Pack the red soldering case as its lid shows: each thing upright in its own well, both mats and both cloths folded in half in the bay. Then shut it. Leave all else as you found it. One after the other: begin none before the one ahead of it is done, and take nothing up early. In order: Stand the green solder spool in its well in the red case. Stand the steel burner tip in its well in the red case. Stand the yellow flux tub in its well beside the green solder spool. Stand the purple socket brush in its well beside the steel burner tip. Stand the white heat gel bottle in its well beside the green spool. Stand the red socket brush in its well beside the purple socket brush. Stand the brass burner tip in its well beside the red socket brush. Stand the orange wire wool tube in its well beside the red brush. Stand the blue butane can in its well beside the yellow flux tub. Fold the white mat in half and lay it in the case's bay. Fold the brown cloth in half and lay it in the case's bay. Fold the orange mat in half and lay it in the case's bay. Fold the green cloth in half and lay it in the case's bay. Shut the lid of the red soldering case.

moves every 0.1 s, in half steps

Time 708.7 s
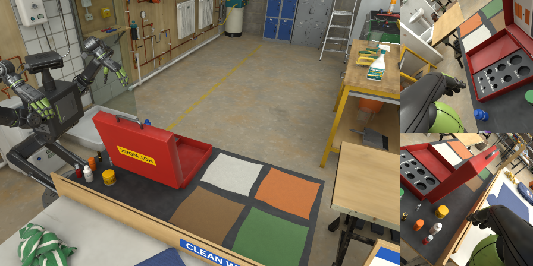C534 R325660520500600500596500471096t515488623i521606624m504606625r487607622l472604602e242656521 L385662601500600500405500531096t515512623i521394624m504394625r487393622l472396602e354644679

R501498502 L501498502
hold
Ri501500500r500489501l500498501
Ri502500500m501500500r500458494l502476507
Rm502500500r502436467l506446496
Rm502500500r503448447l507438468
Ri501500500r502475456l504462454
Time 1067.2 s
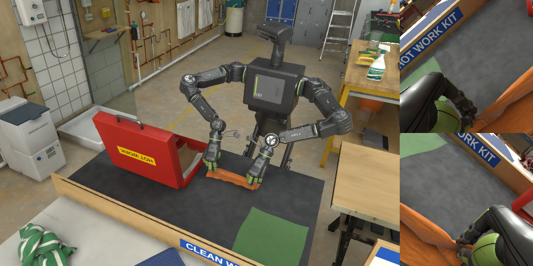C534 R519739518505600498464500407000t514535625i523550626m506551625r490543556l478542551e485661601 L560738497493600506559500581000t513463623i523452625m506449623r490457556l478458551e649661508

R492520488 L494522487
R494516491 L495518489
R496514493 L496514493
R496512495501500502500 L496510495
L499504496
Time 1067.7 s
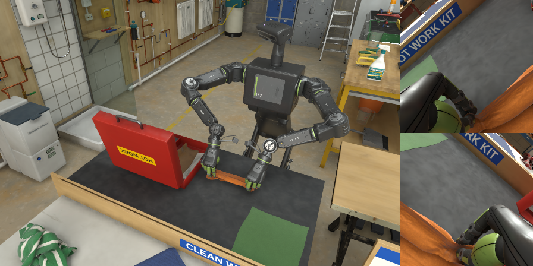C534 R517744515504600498464500407000t514535625i523550626m506551625r490543556l478542551e486665599 L558744494493600506559500580000t513463623i523452625m506449623r490457556l478458551e647665508

R500500500
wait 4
L502498501
hold
hold
hold
R498488501 L500490500
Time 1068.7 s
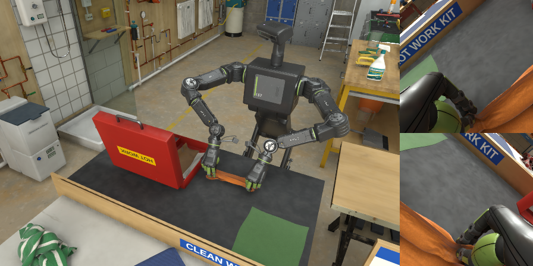C534 R517744515504600499463500407000t514535625i523550626m506551625r490543556l478542551e486665599 L558744494493600505559500581000t513463623i523452625m506449623r490457556l478458551e647665508

R498480499 L499480498e496482499
R495472497 L497472497
R495470497e499476498 L495468497
R495468495 L495466495
R494466491 L494468491499500498500
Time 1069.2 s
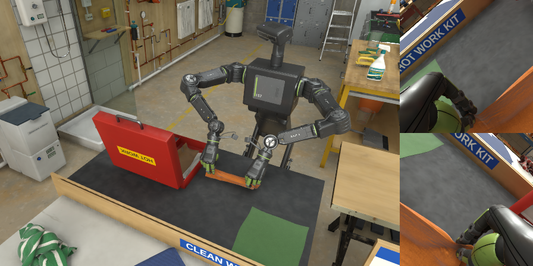C534 R515737513504600498464500407000t514535625i523550626m506551625r490543556l478542551e486660599 L557736492493600505559500581000t513463623i523452625m506449623r490457556l478458551e647660508

R490466486 L489468484
R487474483 L487474483
R484480478 L485480477
R482488474 L483486476e482490501
R484498473 L485496475
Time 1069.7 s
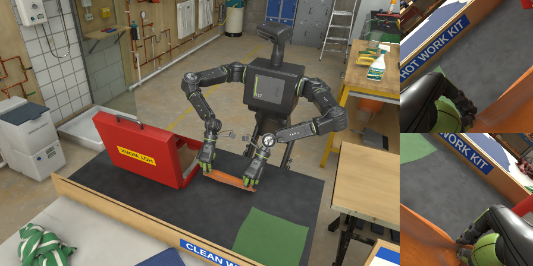C534 R511731507504600499463500407000t514535625i523550626m506551625r490543556l478542551e487657597 L552731486493600505559500580000t513463623i523452625m506449623r490457556l478458551e644657508

R483506476 L484506473
R484512478 L485514475
R485512475 L485512475
R485518477 L488516478
R487520481 L488518480
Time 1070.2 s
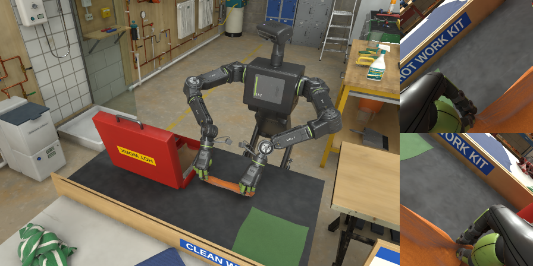C534 R507736500504600499464500407000t514535625i523550626m506551625r490543556l478542551e490661593 L548736479493600505559500581000t513463623i523452625m506449623r490457556l478458551e638660508

R487520483 L488520480
R489520482 L491522482
R489520484 L491520484
R492518488 L492516486
R493512489 L495512489
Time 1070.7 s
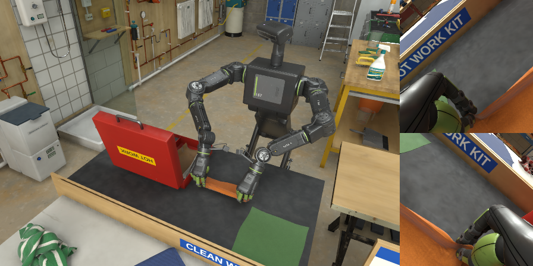C534 R504742495504600499464500407000t514535625i523550626m506551625r490543556l478542551e494666589 L545742473493600505559500581000t513463623i523452625m506449623r490457556l478458551e633665509

R494510491 L496508493e486506504
L499504496e490504503
Le494500502
hold
hold
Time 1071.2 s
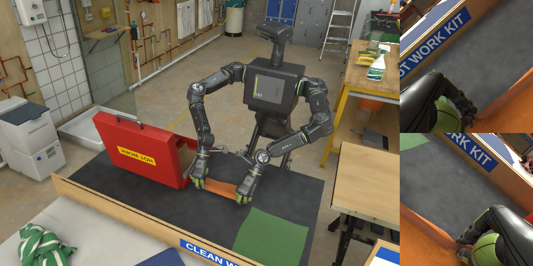C534 R503743494504600499464500407000t514535625i523550626m506551625r490543556l478542551e495667588 L545743472493600505559500581000t513463623i523452625m506449623r490457556l478458551e631665509

R502502506 L504496505
R505506509 L505492509
R505508511 L506490509
R506506513e500496500 L506488509
R505504511e500498500 L505488509
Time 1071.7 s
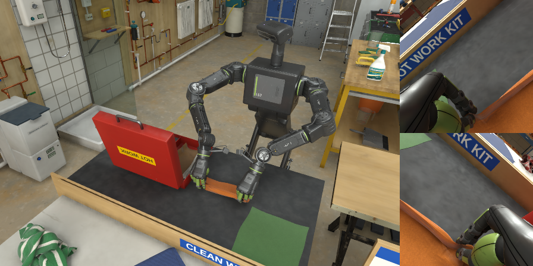C534 R504744496504600498464500407000t515535625i523550626m506551625r490543556l478542551e494667589 L546741474493600505559500581000t513463623i523452625m506449623r490457556l478458551e633664509

R505504511e500504500 L505490509
R502506508
R497504505
hold
hold
hold
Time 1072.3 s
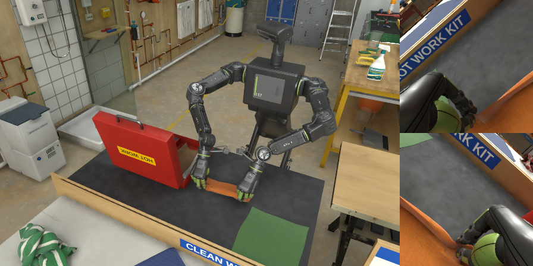C534 R505746496504600499463500407000t515535625i523550626m506551625r490543556l478542551e494667589 L546741475493600505559500581000t513463623i523452625m506449623r490457556l478458551e633663509

R502498506t502522492
R502498506t502516494i499495498m500496497r500499502l500499501
R502498506t501503498i501507500m501507499r500499504l501498505
R502496508t500494499i501513500m501514500r500497507
R502496508t500491500i500514500m500514501r500498507l501498506
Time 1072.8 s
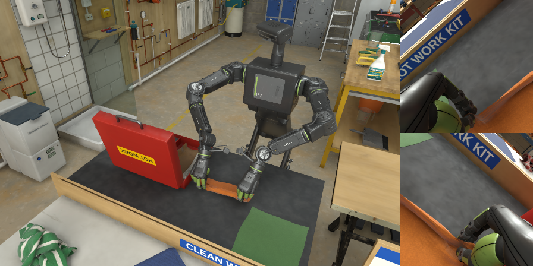C534 R505746497504600499463500407005t515537624i524556626m507557624r490541560l479540555e494667590 L546740475493600505559500581000t513463623i523452625m506449623r490457556l478458551e633663509

R504494505t499489501i500512500r500499505l500499504
R505488505t500495500i500505499m500503500l500500503
R505482505t500499500i500501500r500500502
R505480505i500499500m500499500
R504476505t500501500
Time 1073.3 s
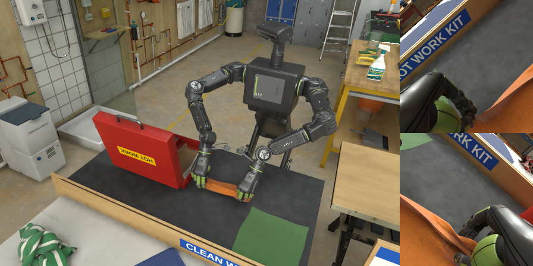C534 R505743498504600498463500407024t515527624i524566626m507566625r490540566l479539559e492665591 L546740475493600505559500581000t513463623i523452625m506449623r490457556l478458551e634663509

R502474506
R501472504
R503472503
R503476503
R501484502
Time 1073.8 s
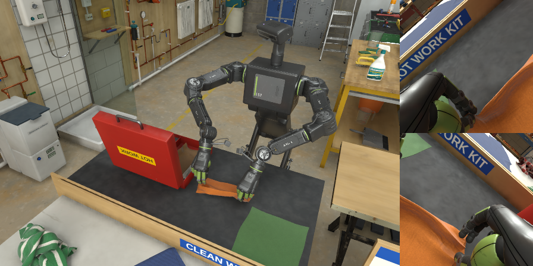C534 R506736499504600499463500407022t515528624i524566626m506565625r490540566l479539559e491662592 L546740475493600505559500581000t513463623i523452625m506449623r490457556l478458551e634663509

hold
hold
R502498501
hold
hold
hold
R502498501
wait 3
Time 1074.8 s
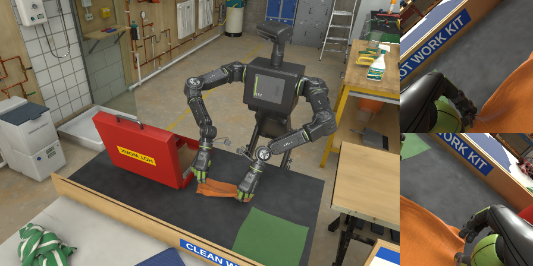C534 R506736499504600499463500407022t515528624i524566626m506565625r490540566l479539559e491662592 L546740475493600505559500581000t513463623i523452625m506449623r490457556l478458551e634663509

R501506487500498500500e514502484
R501516473501496502500
R499530473
R500540484501498502500
R498540494
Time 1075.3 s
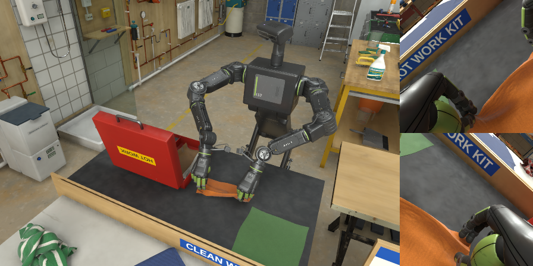C534 R505741494503600499465501406022t515528624i524566626m506565625r490540566l479539559e496666587 L546740475493600505559500581000t513463623i523452625m506449623r490457556l478458551e634663509

R499530498
R501514502
R499506504
hold
hold
R501500502t500504500i500495500m500495500
